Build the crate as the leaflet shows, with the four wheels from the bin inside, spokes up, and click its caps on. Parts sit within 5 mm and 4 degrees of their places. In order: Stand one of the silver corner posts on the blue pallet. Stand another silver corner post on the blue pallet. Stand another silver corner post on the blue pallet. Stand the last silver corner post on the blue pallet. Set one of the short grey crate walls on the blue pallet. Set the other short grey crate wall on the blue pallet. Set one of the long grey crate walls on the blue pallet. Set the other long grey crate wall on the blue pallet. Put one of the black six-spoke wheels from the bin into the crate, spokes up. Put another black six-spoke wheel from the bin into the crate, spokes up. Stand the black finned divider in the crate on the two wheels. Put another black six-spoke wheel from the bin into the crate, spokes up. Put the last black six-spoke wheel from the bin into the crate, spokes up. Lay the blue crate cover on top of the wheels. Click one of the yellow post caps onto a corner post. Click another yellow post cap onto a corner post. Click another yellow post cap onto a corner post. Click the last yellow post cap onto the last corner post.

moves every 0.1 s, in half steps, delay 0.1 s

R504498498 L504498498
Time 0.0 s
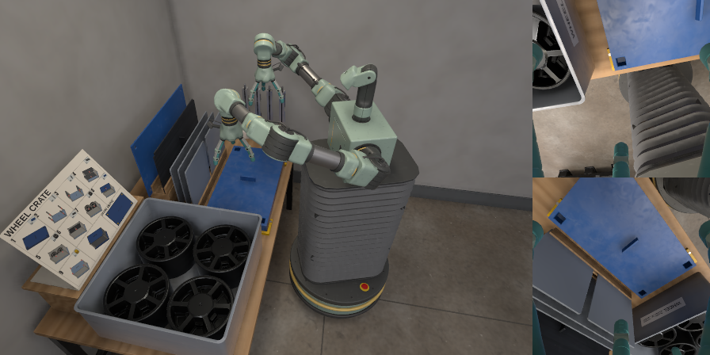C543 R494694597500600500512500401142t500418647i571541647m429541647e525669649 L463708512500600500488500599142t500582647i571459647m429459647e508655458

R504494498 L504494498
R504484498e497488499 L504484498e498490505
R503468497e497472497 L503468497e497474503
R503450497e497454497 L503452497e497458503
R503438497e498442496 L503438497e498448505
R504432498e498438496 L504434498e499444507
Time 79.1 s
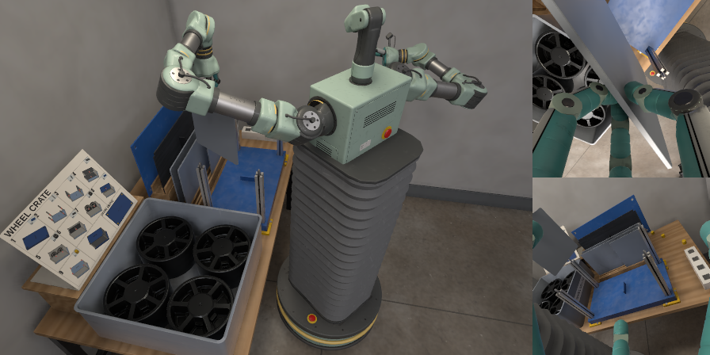C543 R601661613402513511517586548142t500418646i571541646m429541646e693667547 L448647516497600502557500582000t500511646i505496645m495496646e441603445

L548500455503452501500
L546498455503454501500
L541498460502458499500
L533498470502466499500
L521498479500476500500
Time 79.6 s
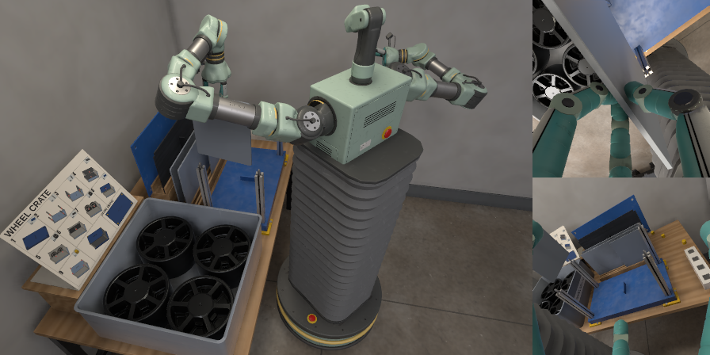C543 R601661613402513511517586548142t500418646i571541646m429541646e693667547 L457648507495600503528498596000t500511646i505496645m495496646e441605439

L512498488
hold
hold
hold
hold
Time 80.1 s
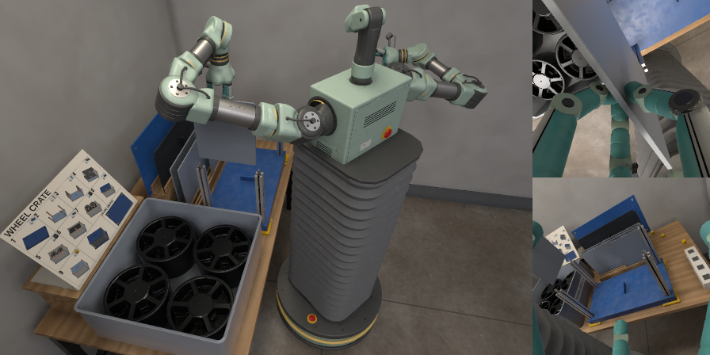C543 R601661613402513511517586548142t500418646i571541646m429541646e693667547 L459648506495600502520499598000t500511646i505496645m495496646e441605439

L500500496
hold
L503504497
L503506497
L502510495
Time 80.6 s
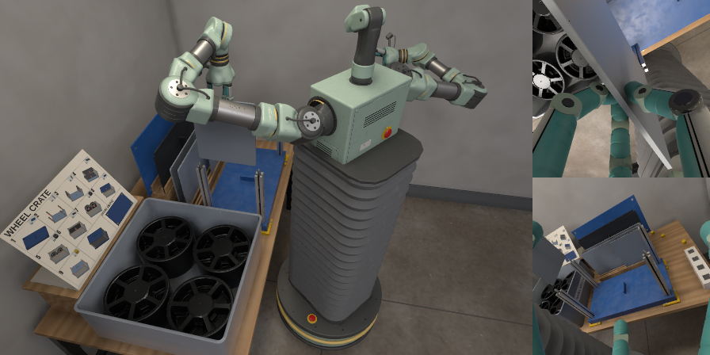C543 R601661613402513511517586548142t500418646i571541646m429541646e693667547 L459649505495600502520499598000t500511646i505496645m495496646e441606439

L502510495
L502510495
L502510495
L502508495
L500506496
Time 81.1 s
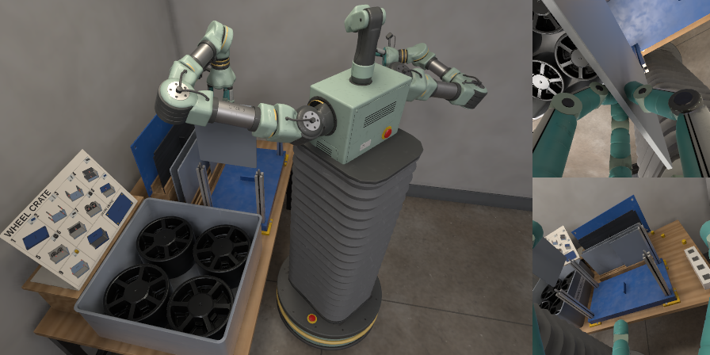C543 R601661613402513511517586548142t500418646i571541646m429541646e693667547 L459651505495600502520499598000t500511646i505496645m495496646e441607438

L501506497
L501508497
L503510497
L505510496
L506510495
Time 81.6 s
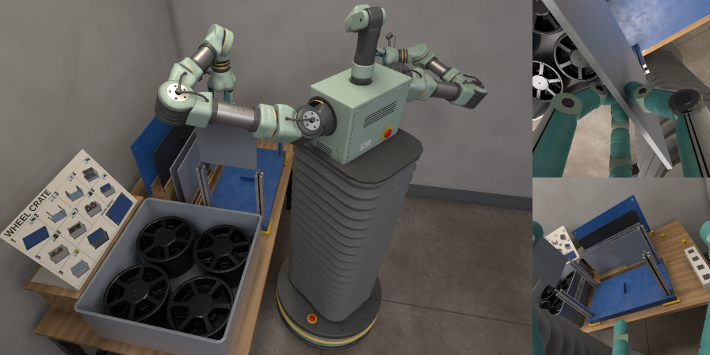C543 R601661613402513511517586548142t500418646i571541646m429541646e693667547 L460653505495600502520499598000t500511646i505496645m495496646e440608438

L506510495
L505510496e499502498
L501512497e499502498
L499512498e499502498
L497510499
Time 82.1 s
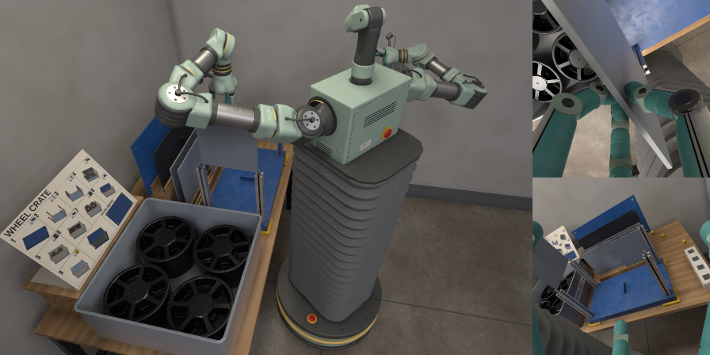C543 R601661613402513511517586548142t500418646i571541646m429541646e693667547 L460656505495600502520499598000t500511646i505496645m495496646e440609438

L497506499
hold
hold
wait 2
L501500497
L499502498
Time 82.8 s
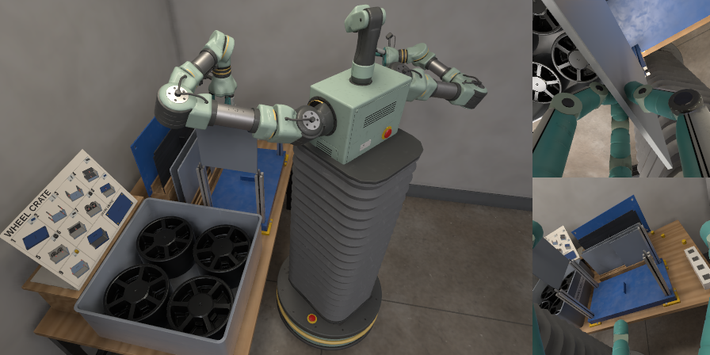C543 R601661613402513511517586548142t500418646i571541646m429541646e693667547 L460658505495600502520499598000t500511646i505496645m495496646e440610438

L499506498
L498508496
L501510497
L503510497
L505508496
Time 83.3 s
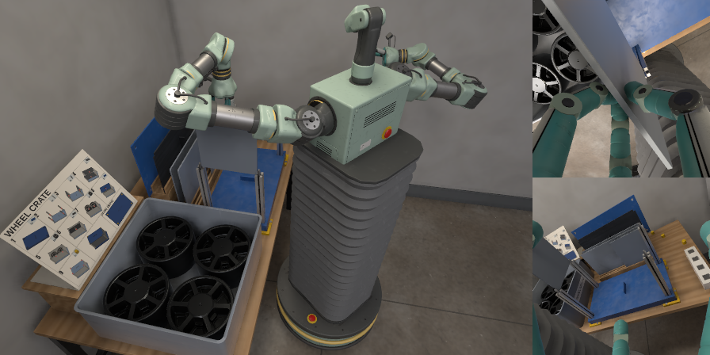C543 R601661613402513511517586548142t500418646i571541646m429541646e693667547 L460660505495600502520499598000t500511646i505496645m495496646e439611438

L503508497
L503510497
L501512497
L501512497
L501512497
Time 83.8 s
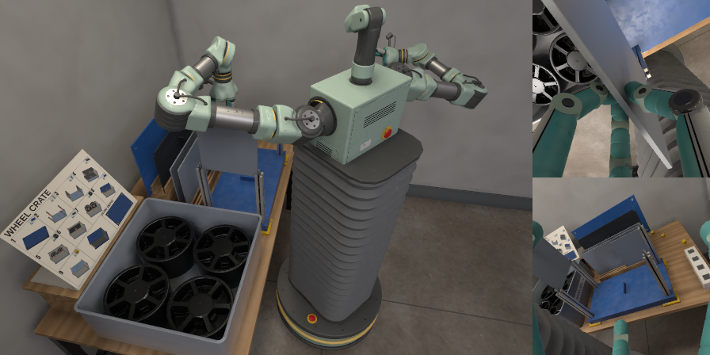C543 R601661613402513511517586548142t500418646i571541646m429541646e693667547 L460662505495600502520499598000t500511646i505496645m495496646e439612438

L501510497
L500506496
L500502496
hold
L501498497
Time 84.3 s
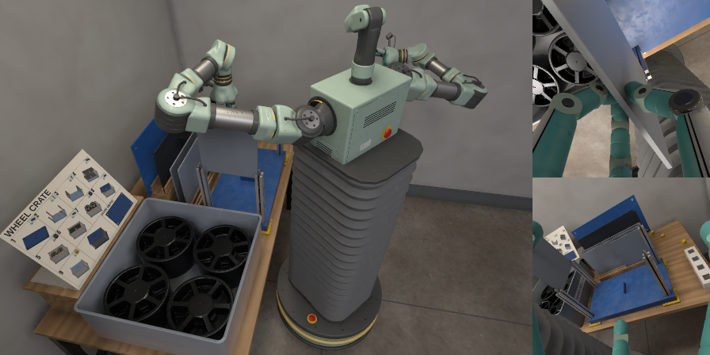C543 R601661613402513511517586548142t500418646i571541646m429541646e693667547 L460664505495600502520499598000t500511646i505496645m495496646e439613438

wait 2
L499504498499500498500
L496518500498500496500
L495530502
L493536503500500496500
L491538504500500496500
L490538502498500495500
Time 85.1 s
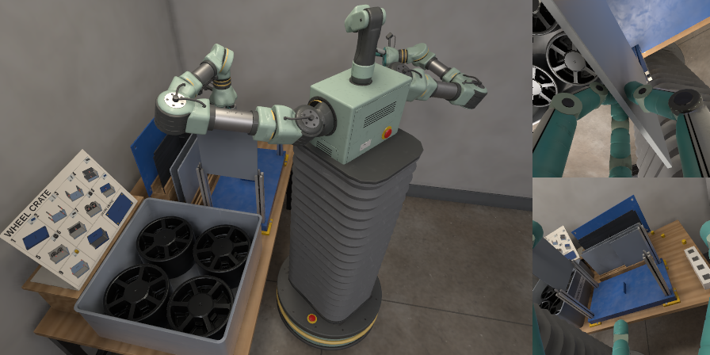C543 R601661613402513511517586548142t500418646i571541646m429541646e693667547 L459669505497600501520499598000t500511646i505496645m495496646e437616438

L492538501498500495500
L495540502
L496546502
L497554499499500498500
L499562498
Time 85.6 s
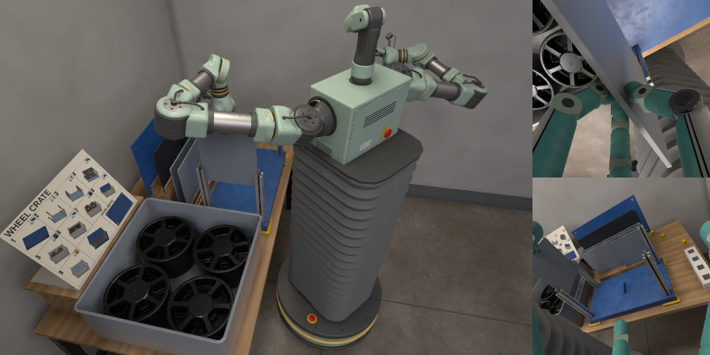C543 R601661613402513511517586548142t500418646i571541646m429541646e693667547 L458679507500600500520500598000t500511646i505496645m495496646e436621439

L501566497
L501568497
L503568497e494524507
L501568497
L501568497
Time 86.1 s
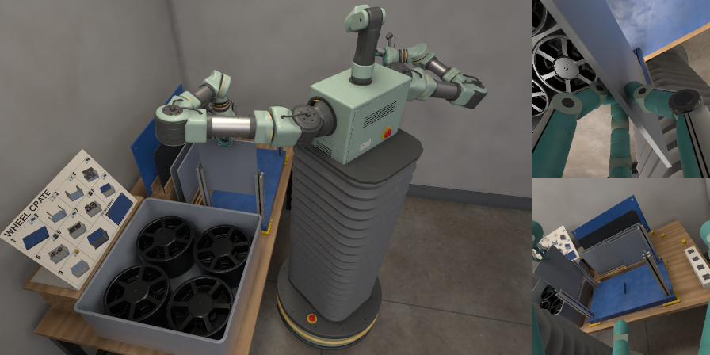C543 R601661613402513511517586548142t500418646i571541646m429541646e693667547 L458693506501600499520500598000t500511646i505496645m495496646e435627441

L501568497
L501568497
L501568497
L501568497
L501568497
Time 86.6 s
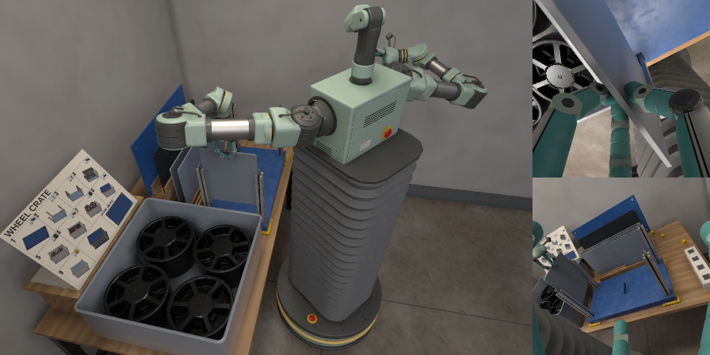C543 R601661613402513511517586548142t500418646i571541646m429541646e693667547 L458708507501600499520500598000t500511646i505496645m495496646e433633443

L501568497
L501568497
L502566499
L502560499
L501548497
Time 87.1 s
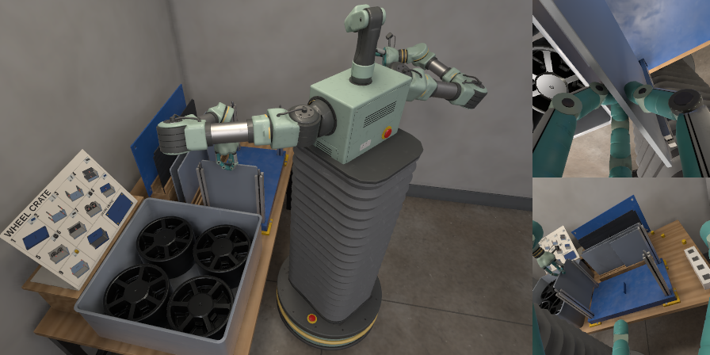C543 R601661613402513511517586548142t500418646i571541646m429541646e693667547 L458723507501600499520500598000t500511646i505496645m495496646e433640446

L501538497e498514510
L501530497e499508512
L501520497e499506507
L501510497
hold
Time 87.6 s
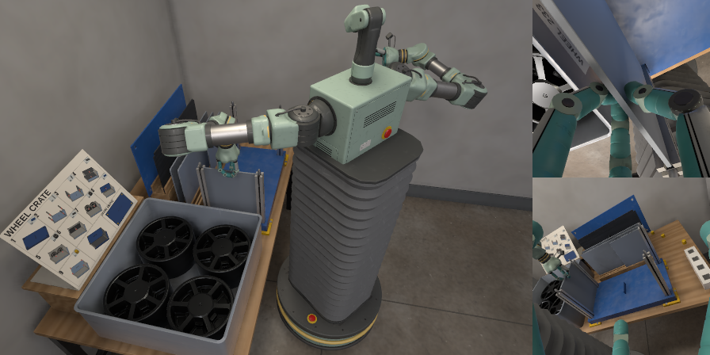C543 R601661613402513511517586548142t500418646i571541646m429541646e693667547 L458731506501600499520500598000t500511646i505496645m495496646e433643447

hold
Lt500473481i469519470m531519469
Lt500486492i483510488m517510487
L501498497t500501500i499500500m500500501
L501496497t500502500i501499500m499499500
L501490497t500502500i502499500m498499500
L501470497t500503499i503499499m497499499
L502442499t500508500i509496500m490495500
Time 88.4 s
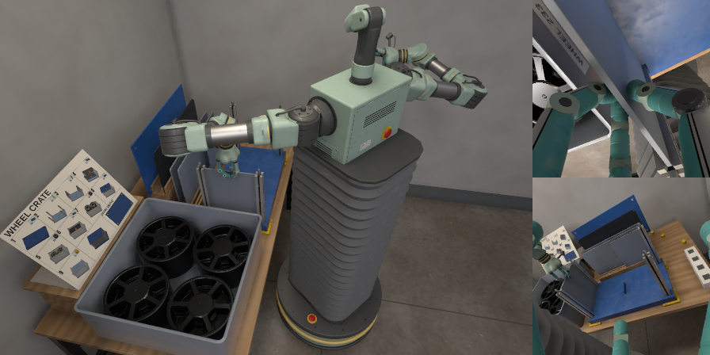C543 R601661613402513511517586548142t500418646i571541646m429541646e693667547 L458730506501600500520500598006t500515646i507494646m493494647e433642447

L500408500t500510501i511495501m488494500
L496388500500504500500t500506501i510495501
L474396510500514500500t500501500i506497501
L450420520500528500500t500499500
L427454533500540500500m499500500
